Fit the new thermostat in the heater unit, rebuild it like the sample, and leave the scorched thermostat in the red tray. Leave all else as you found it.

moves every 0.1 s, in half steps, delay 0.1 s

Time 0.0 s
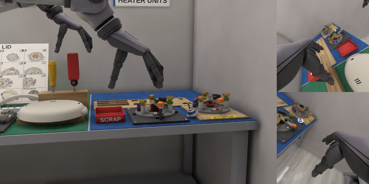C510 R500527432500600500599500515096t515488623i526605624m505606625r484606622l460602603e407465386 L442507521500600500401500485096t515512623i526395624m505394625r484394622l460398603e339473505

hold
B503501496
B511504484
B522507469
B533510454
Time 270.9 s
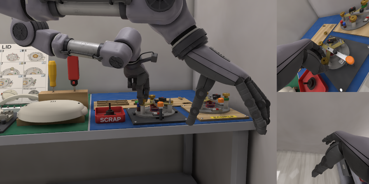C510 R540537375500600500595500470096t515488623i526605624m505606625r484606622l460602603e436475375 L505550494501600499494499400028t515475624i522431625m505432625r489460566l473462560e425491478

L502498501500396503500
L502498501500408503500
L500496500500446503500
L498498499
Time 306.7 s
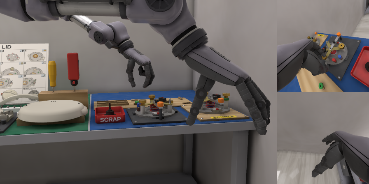C510 R540537375500600500595500470096t515488623i526605624m505606625r484606622l460602603e436475374 L503540520499600499402499520031t515476624i523430625m505431625r489460566l473462559e411453545

L496502535502416497500
L497502538501408498500
L497502540501402498500
L498500543503400500500
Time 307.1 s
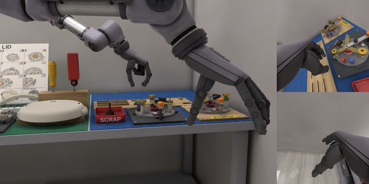C510 R540537375500600500595500470096t515488623i526605624m505606625r484606622l460602603e436475375 L502540528500600499411499455031t515476624i523430625m505431625r489460566l473462559e406461538

L498500543503400500500
L499500542503400500500
L496502542502400501500
L494502541502400501500
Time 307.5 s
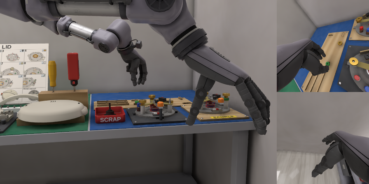C510 R540537374500600500595500470096t515488623i526605624m505606625r484606622l460602603e436475375 L502540537501600499465499406031t515476624i523430625m505431625r489460566l473462559e413472528

L496520535502414501500
L500550527502432501500
L498564513500460503500
L498560503
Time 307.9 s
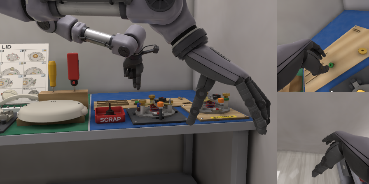C510 R541537375500600500595500470096t515488623i526605624m505606625r484606622l460602603e436475375 L501549543500600499514499401031t515476624i523430625m505431625r489460566l473462559e425479518

L499542502502496501500
hold
hold
L500500500
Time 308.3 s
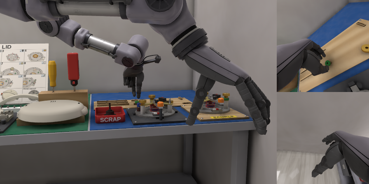C510 R541537375500600500595500470096t515488623i526605624m505606625r484606622l460602603e436475375 L501554543500600500516500401031t515476624i523430625m505431625r489460566l473462559e426481515

hold
L500510500
L499524502
L497532500
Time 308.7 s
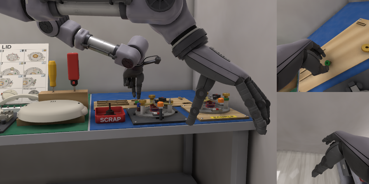C510 R541537375500600500595500470096t515488623i526605624m505606625r484606622l460602603e436475375 L501557543500600500516500401031t515476624i523430625m505431625r489460566l473462559e427481513

L497528500
L499518502
hold
hold
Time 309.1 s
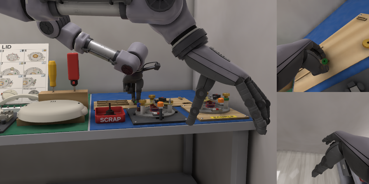C510 R541537375500600500595500470096t515488623i526605624m505606625r484606622l460602603e436475375 L500561543500600500516500401031t515476624i523430625m505431625r489460566l473462559e428482511

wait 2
Lt500498500i500501500m500502500
Lt500495500i500503500m500505500
Li500503500
Lt500496500i500503500m500505500
Lt500496500i500503500m500505500
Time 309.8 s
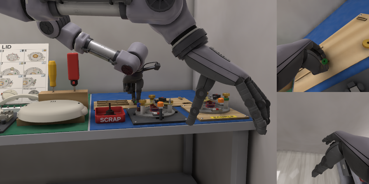C510 R541537375500600500595500470096t515488623i526605624m505606625r484606622l460602603e436475375 L500561543500600500516500401023t515472624i522433625m505435625r489460566l473462559e428482511

Li500503500m500505500
Lt499497500i500503500m500505500
Lt499501500i500504500m500501500
Lm500499500
